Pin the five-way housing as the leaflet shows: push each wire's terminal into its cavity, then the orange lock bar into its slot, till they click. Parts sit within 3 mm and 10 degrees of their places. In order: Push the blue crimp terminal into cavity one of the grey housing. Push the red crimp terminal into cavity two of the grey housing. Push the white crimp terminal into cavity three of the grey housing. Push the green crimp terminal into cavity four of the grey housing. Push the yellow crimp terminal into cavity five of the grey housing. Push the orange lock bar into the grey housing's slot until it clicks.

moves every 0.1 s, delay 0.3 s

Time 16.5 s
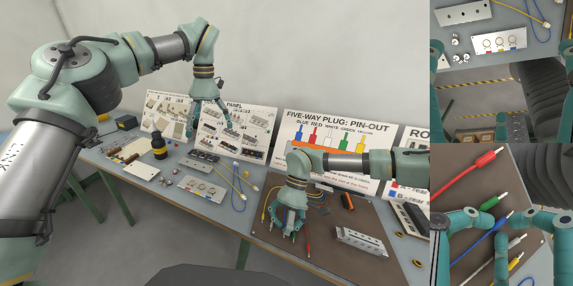C532 R562630316479585452404474496020t500482632i515509633m484509632e618550297 L497558368500600500600500491142t500582647i571459647m429459647e451514316

hold
hold
hold
hold
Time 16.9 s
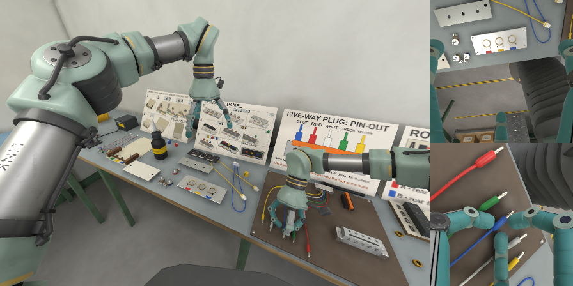C532 R562630316479585452404474496020t500482633i515509633m484509633e618550297 L497558368500600500600500491142t500582647i571459647m429459647e451514316

hold
hold
hold
Rt500505500i496497500m504498500
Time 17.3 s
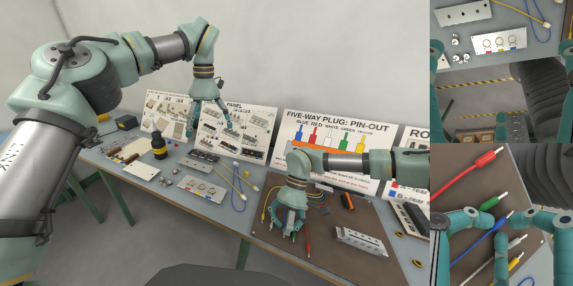C532 R562630316479585452404474496020t500482633i515509633m484509633e618550297 L497558368500600500600500491142t500582647i571459647m429459647e451514316

hold
Rt500505500i496497500m505497500
Rt500504500i495498500m504497500
Rt500504500i495498500m504497500
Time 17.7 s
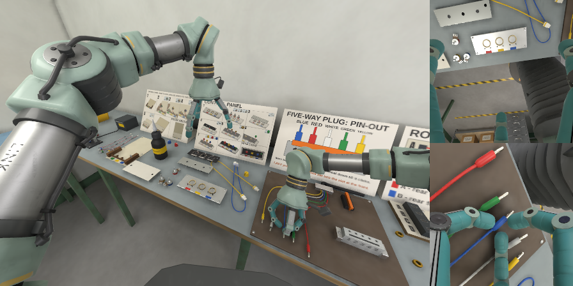C532 R562630316479585452404474496016t500484633i514508633m485509633e618550297 L497558368500600500600500491142t500582647i571459647m429459647e451514316

Rt500504500i495498500m504497500
Rt500499500i495497500m500499500
Rt500499500i495497500
Rt500502499i499499499m502498498
